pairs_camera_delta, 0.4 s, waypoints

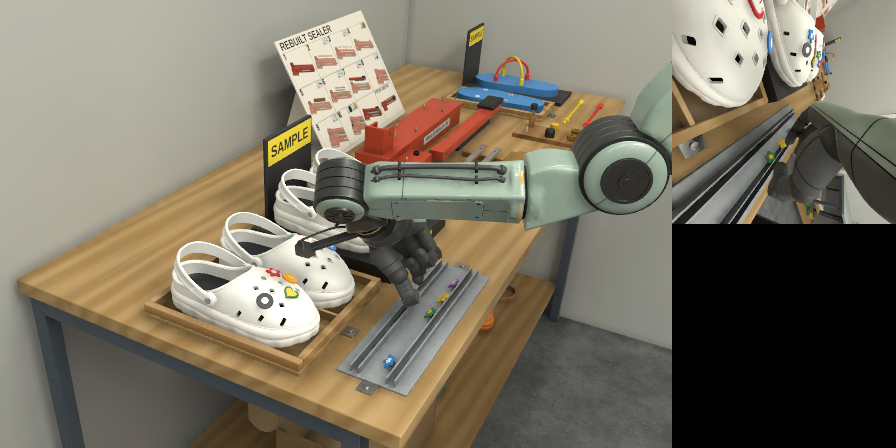R 131 106 1113, 49 83 25, 22 -40 89, 20, tips 22 29 129, 22 84 131, 8 52 89, -14 49 80. Base. Camera 644, 2 -88 -47

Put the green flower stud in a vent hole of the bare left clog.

position x=+25 y=+40 z=+23 rotation rx=+6.8 ry=+10.6 rz=+3.7 grip=+1 thumb thumb_x=+0 thumb_y=+0 thumb_z=+0 index index_x=+0 index_y=+0 index_z=+0 middle middle_x=+0 middle_y=+0 middle_z=+0 ring ring_x=+0 ring_y=+0 ring_z=+0
